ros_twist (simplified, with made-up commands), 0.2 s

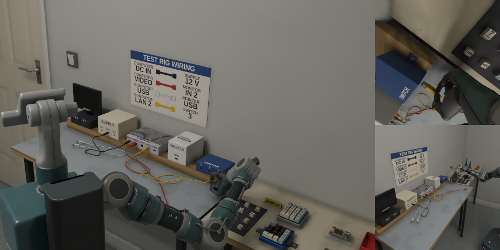R 238 -685 58, 96 24 -14, -12 -8 -99, 0, tips 17 39 108, 19 54 109, 7 46 62, -10 44 54, -22 43 49. Base. Camera -836 260 903, 73 -56 -39, -59 -81 5

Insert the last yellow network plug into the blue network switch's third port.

twist: {linear: {x: 0.008, y: -0.013, z: 0.009}, angular: {x: 0.00, y: 0.06, z: 0.14}}
gripper: {position: 0.000}
thumb: {thumb_x: 0.000, thumb_y: 0.000, thumb_z: 0.000}
index: {index_x: 0.000, index_y: 0.000, index_z: 0.000}
middle: {middle_x: 0.000, middle_y: 0.000, middle_z: 0.000}
ring: {ring_x: -0.005, ring_y: 0.001, ring_z: 0.003}
little: {little_x: 0.000, little_y: 0.000, little_z: 0.000}
cmd_vel: {linear: {x: 0.000, y: 0.000}, angular: {z: 0.00}}
